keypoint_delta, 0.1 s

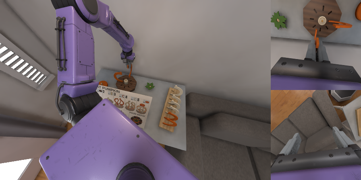R 565 241 -263, 0 100 0, -77 0 64, 94. L -53 544 539, 1 100 -1, -94 1 34, 9. Base. Head 40 60. Camera 762, 0 87 50, 100 0 0

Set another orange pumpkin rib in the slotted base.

R501500500 L481521506506501497490501506 B500500500
